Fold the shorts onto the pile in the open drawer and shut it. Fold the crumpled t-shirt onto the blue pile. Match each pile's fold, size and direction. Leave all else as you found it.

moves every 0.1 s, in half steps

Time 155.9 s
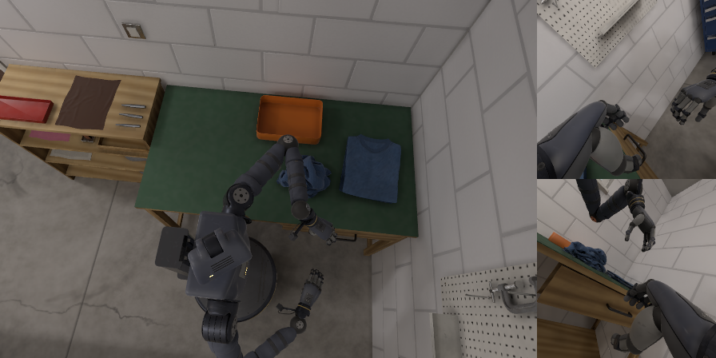C569 R552896275522567570535427559060t515509624i521584625m504584625r487584622l473587610e472869181 L559847312508600496413509549060t515491624i521415625m504416625r487415621l472413610e525815406

R487478447490494522500e490478468
R487480443485496525500e490476468
R489482434480498526500e490472468
R490486429477504528500e489470467
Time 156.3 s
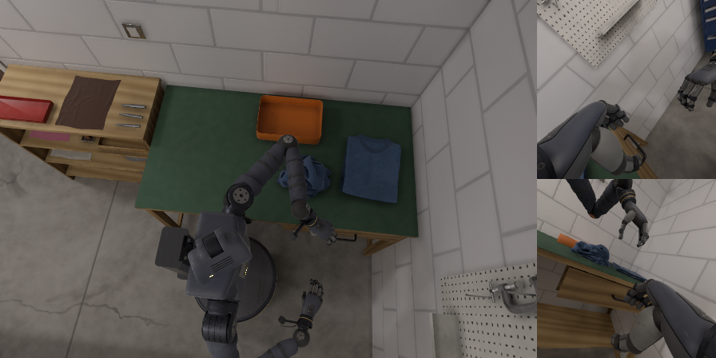C569 R549892262507578563545442567060t515509624i521584625m504584625r487584622l473587610e470864174 L559847312508600496413509549060t515491624i521415625m504416625r487415621l472413610e525815406

R491486424472510531500e489468467
R493484418470514532500e489468467
R497484413469522530500e490466468
R500482411466530530500e489464469
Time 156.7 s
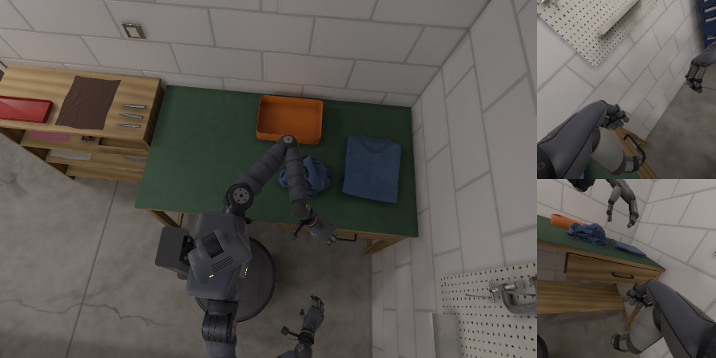C569 R547889243494590544564470571060t515509624i521584625m504584625r487584622l473587610e467857167 L559848312508600496413509549060t515491624i521415625m504416625r487415621l472413610e525815406

R505478408465536528500e491462470
R507474407468542524500e492464472
R510468408469548519500e489464474
R513462408471552513500e490464476
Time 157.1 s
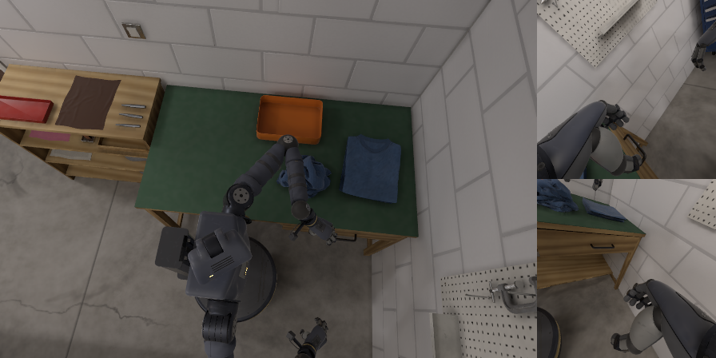C569 R548884221487596523586499551060t515509624i521584625m504584625r487584622l473587610e464848161 L559848312508600496413509549060t515491624i521415625m504416625r487415621l472413610e525815406

R514456410474554507500e491464477
R513452417475554501500e492466479
R513450425479552496500e494468483
R513448432483548494500
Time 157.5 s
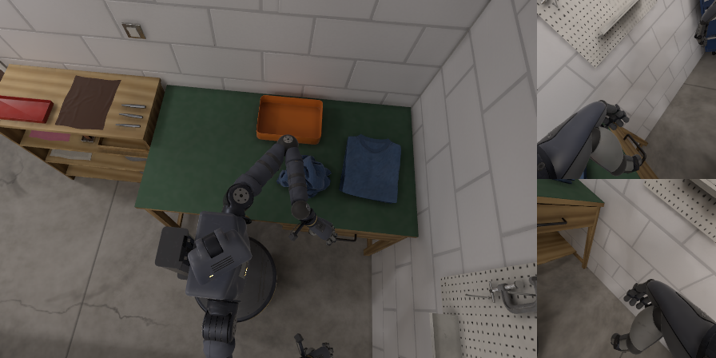C569 R552873202493599509599506511060t515509624i521584625m504584625r487584622l473587610e462841156 L559848312508600496413509549060t515491624i521415625m504416625r487415621l472413610e525815406

R510450438486544492500
R507452446488540488500
R505456455490534487500e494478490
R503460463493528488500e495478491
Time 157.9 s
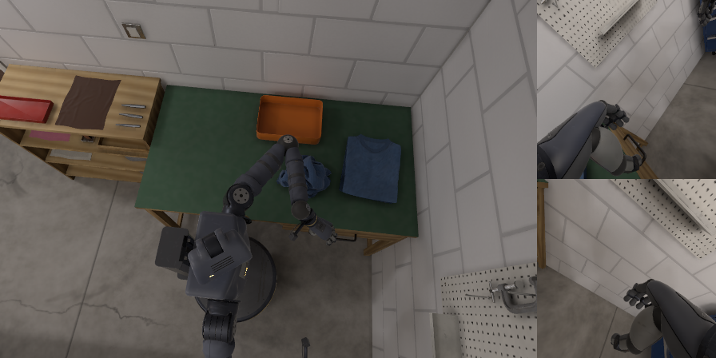C569 R554864190501600502598499483060t515509624i521584625m504584625r487584622l473587610e461836154 L559848312508600496413509549060t515491624i521415625m504416625r487415621l472413610e525815406

R502468473494522490500e497484495
R502478480496516493500e501490497
R503488489498508497500e501494497
hold
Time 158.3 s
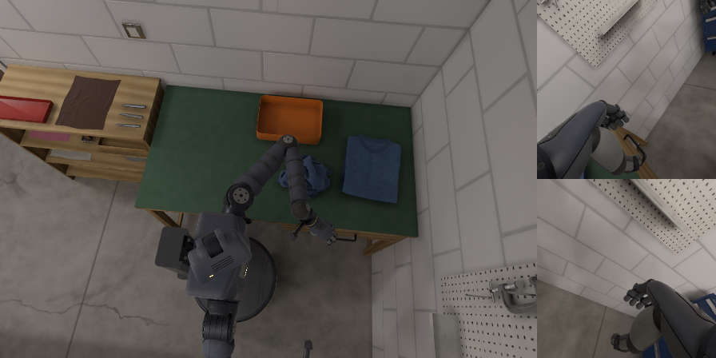C569 R555858184508600497594492468060t515509624i521584625m504584625r487584622l473587610e461833153 L559848312508600496413509549060t515491624i521415625m504416625r487415621l472413610e525815406

hold
R498500501500500500500
hold
R500498500
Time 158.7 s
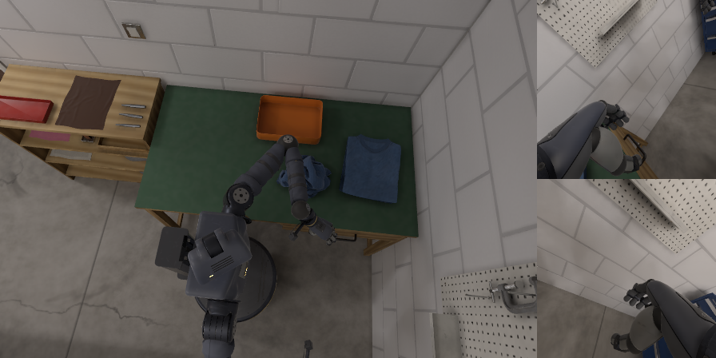C569 R555857184508600497594491468060t515509624i521584625m504584625r487584622l473587610e461833153 L559847312508600496413509549060t515491624i521415625m504416625r487415621l472413610e525815406

R500494500 L500494500
R500486500e500488500 L500484500e500482500
R500474500e500474500 L500474500e498468501
R500464500e500464500 L500466500e498462501
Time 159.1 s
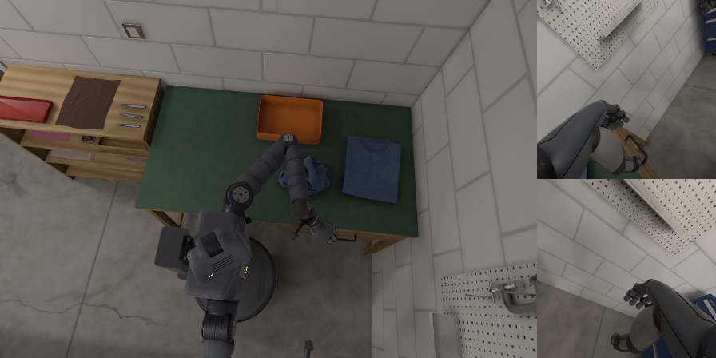C569 R555853184508600497594492468060t515509624i521584625m504584625r487584622l473587610e461830152 L559843312508600496413509549060t515491624i521415625m504416625r487415621l472413610e525811406

R498458501e502460499 L498458501e500460500
R500452500e503458498 L500450500e502458499
R500456500e502460499 L500454500e502460499
R500460500e500462500 L500460500e500462500
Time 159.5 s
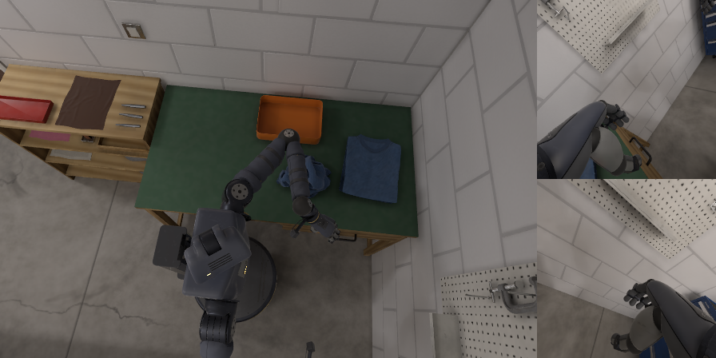C569 R555843184508600497594492468060t515509624i521584625m504584625r487584622l473587610e461821152 L559833312508600496413509548060t515491624i521415625m504416625r487415621l472413610e525802406

R500462500e500462500 L500462500e500462500
R500462500e500462500 L500464500e498462501
R500462500e500462500 L500462500e500462500
R500462500e500462500 L500462500e500462500
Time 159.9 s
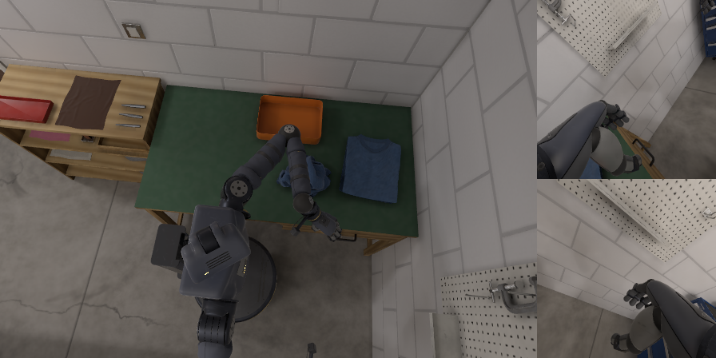C569 R555836184508600497594492468060t515509624i521584625m504584625r487584622l473587610e461812152 L559826312508600496413509549060t515491624i521415625m504416625r487415621l472413610e525793406

R500464500e500462500 L500464500e500462500
R500464500e500464500 L500466500e498464501
R500462500e500464500 L500462500e500464500
R500462500e500464500 L500462500e500462500
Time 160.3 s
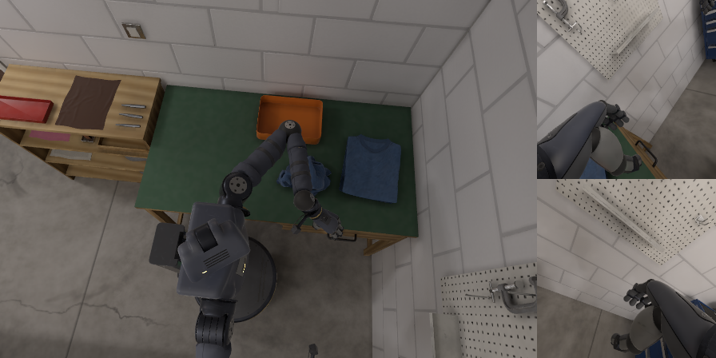C569 R555826184508600497594492468060t515509624i521584625m504584625r487584622l473587610e462804152 L559816312508600496413509549060t515491624i521415625m504416625r487415621l472413610e525785406

R500466500e498464501 L500464500e498464501
R500462500e500460500 L498462501e498462501
R500460500e500460500 L498460501e500460500
R498460501e500462500 L500460500e500460500
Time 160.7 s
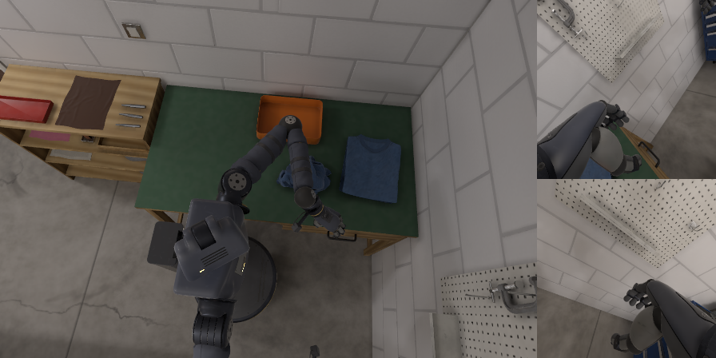C569 R555818184508600497594492468060t515509624i521584625m504584625r487584622l473587610e461795152 L559808312508600496413509548060t515491624i521415625m504416625r487415621l472413610e525776406

R498462501e500462500 L500462500e500462500
R500464500e500464500 L500464500e500464500
R500464500e500464500 L500464500e500464500
R500468500e498464501 L500468500e498466501
